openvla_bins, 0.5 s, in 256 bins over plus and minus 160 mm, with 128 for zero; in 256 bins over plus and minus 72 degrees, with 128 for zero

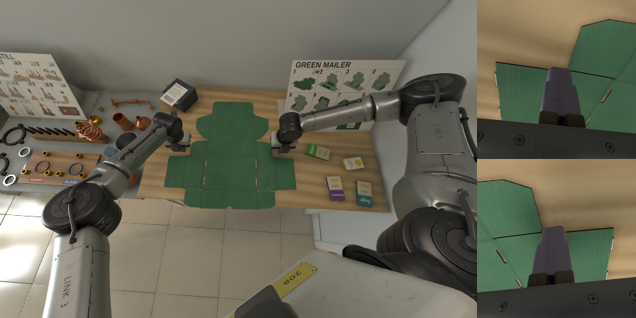R 175 -45 750, 0 36 93, 100 -1 0, 0. L -237 -51 749, 0 37 93, 100 -1 0, 0. Base. Head -31 69. Camera 1516, 0 -36 -93

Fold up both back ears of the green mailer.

129 130 145 128 129 130 0 128 129 145 128 129 130 0 128 128 128 128 128
